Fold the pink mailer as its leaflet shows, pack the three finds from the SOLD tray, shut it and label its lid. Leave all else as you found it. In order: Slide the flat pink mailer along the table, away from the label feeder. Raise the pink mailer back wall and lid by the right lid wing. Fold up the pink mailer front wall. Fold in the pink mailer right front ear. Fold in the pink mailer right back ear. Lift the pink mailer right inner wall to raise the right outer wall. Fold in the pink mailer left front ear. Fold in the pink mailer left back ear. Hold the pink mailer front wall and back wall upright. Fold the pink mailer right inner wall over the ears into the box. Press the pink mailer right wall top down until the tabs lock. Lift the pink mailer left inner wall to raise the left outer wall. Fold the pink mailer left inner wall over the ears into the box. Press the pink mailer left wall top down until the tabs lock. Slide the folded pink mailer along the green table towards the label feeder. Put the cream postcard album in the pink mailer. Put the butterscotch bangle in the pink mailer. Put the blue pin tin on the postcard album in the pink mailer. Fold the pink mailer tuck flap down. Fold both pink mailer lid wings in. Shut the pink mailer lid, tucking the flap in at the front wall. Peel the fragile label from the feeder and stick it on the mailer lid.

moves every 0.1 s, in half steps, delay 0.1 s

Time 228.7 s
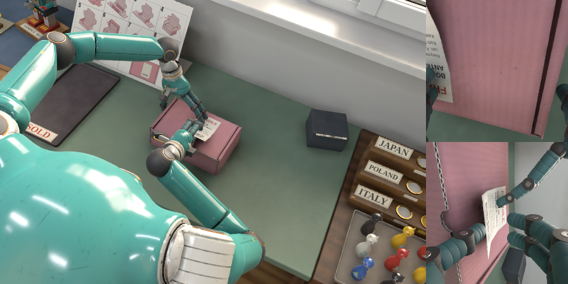C549 R512742460538543582519410539022t500479645i512519647m488519646e545742369 L503752490527596490416529546126t500575645i512426647m488426647e420682467

R497502495 Li500519505
R493500489
R493500487
Rt500501500
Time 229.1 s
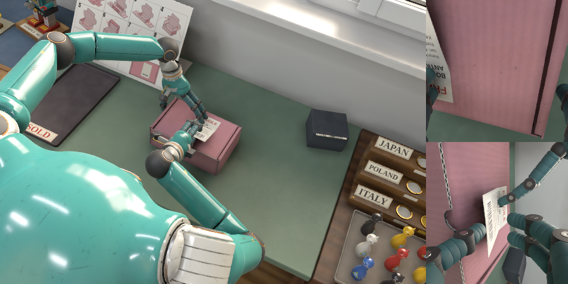C549 R512742459538543582519410539023t500479646i512519647m488519646e545742368 L503752490527596490416529547126t500575645i512426647m488426647e420682467

R500502500 Lm500517505
hold
hold
R491492480494500501500 L490512503
R481482457490500503500 L496502499
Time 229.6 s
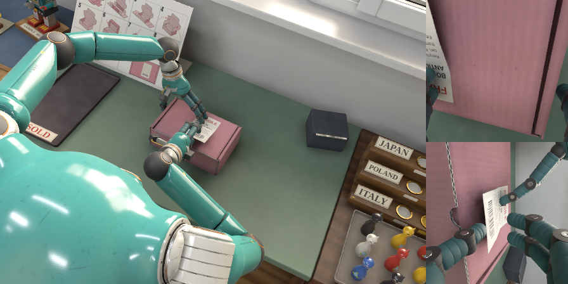C549 R511742457538544581519410539022t500480646i512519647m488519646e544743368 L504752490527596490416529546126t500575645i512426647m488426647e421682467

R473470443488500506500e484504508 L498492499i500517505
R475464442485500506500e480500515 L497486498i500513504m500512504
R494464447485500506500e487498510 L487486477i500508502m500507502
R515470456487500507500e496500499 L478490457i500502501m500501501
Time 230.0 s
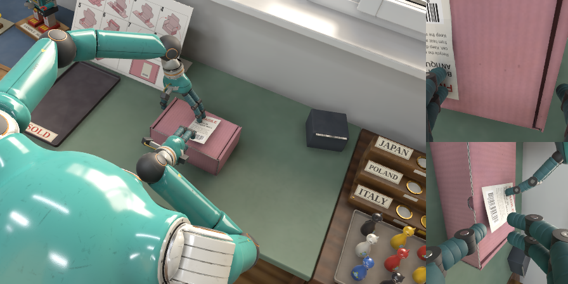C549 R506735445536553577522415548022t500480646i512519647m488519646e541743369 L503749489524597491415525546118t500575645i512440651m488439651e420679467

R522474459487500507500e474520482 L481504462i500490497m500490497
R523476462488500506500e421546458 L488520480i500486496m500487496
R516486477e425540463 L488530496i500487496m500488496
R506496492497502500500e466516486 L488530503i500492497m500493497
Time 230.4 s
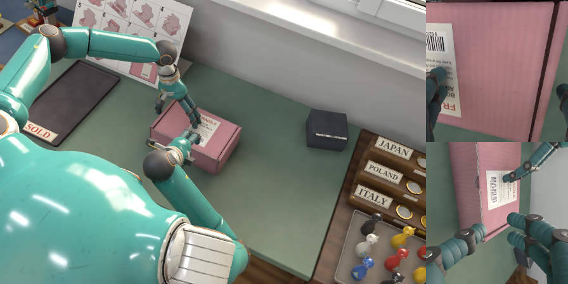C549 R510730436532561572526421556022t500480646i512519647m488519646e530750363 L499751483523597492415524546126t500575645i512431649m488431649e415679468

L493526502i500495498m500496498
L498518499
L504506495m500502501
L509496492i500502501
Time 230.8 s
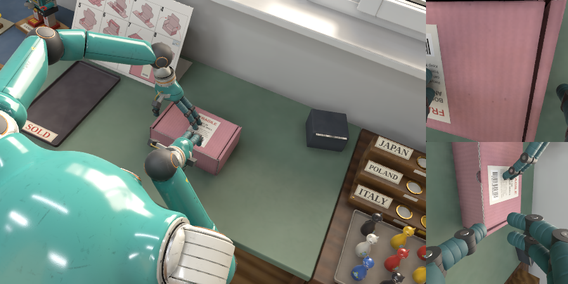C549 R510730436533562571526421556022t500480646i512519647m488519646e529750363 L498753484525596491415526546126t500575645i512423645m488423645e414680468

L510486490i500503501m500503501
L503478490i500503501m500503501
L486480469e480476502
L471490446m500500501e465476503
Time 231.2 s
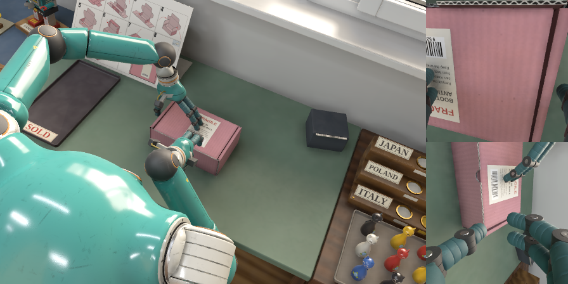C549 R511730436533562571526421556022t500480646i512519647m488519646e529750363 L499750482523597491415525546126t500575645i512426646m488426646e415678468

L476506456500500500500
L491518480
L491530498m500500499
L489530504m500500499
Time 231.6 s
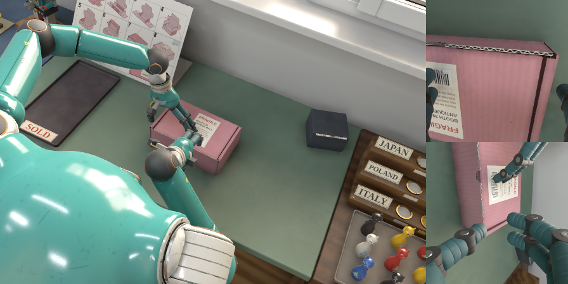C549 R510730436533562571526421556022t500480646i512519647m488519646e529750363 L495750474523597492415524546126t500575645i512426646m488426647e410676469

L489520504
R500502500 L494512501m500504501
L502502497i500505503m500506503
L507490495i500506503m500507503
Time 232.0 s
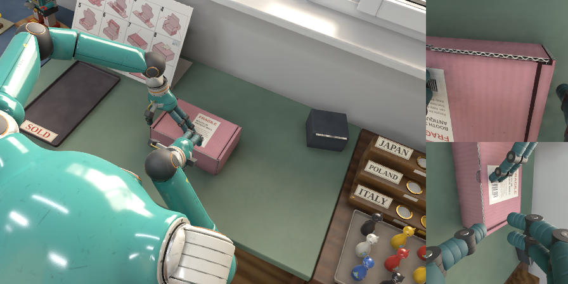C549 R510730436533562571526421556022t500480646i512519647m488519646e529750363 L494753474524597491415526546126t500575645i512422644m488421644e408677468

L508476496i500506503m500507503
L504460498i500505502
L488432499i500501500m500500501
L473410499i500499499m500498499e467446500
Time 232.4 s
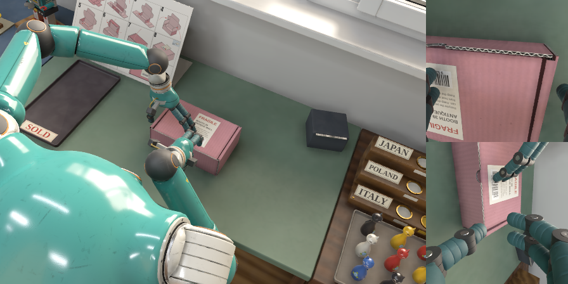C549 R510730436533562571526421556022t500480646i512519647m488519646e529750363 L494746473523597491415524546126t500575645i512428648m488428647e407673469

L468410498i500498499m500498499e464444497
L469424494i500498499e467456494
L472426493
L474432495
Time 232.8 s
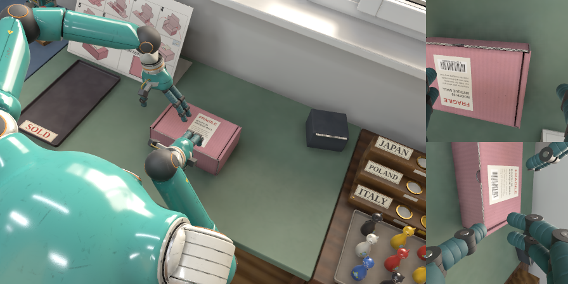C549 R510730436533562571526421556022t500480646i512519647m488519646e529750363 L488730473523597492415524546126t500575645i512427647m488426647e401664468

L482462496
L493486499
L500500500
hold
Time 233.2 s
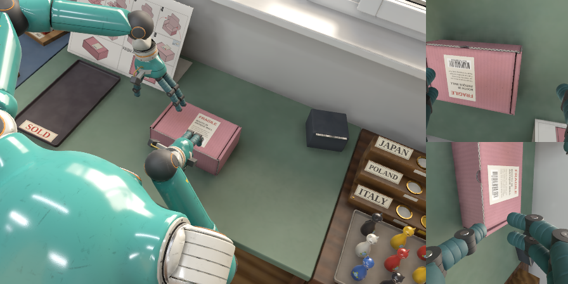C549 R510730436533562571526421556022t500480646i512519647m488519646e529750363 L484720472523597492415524547126t500575645i512426646m488426646e397660467

hold
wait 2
R501500498
hold
hold
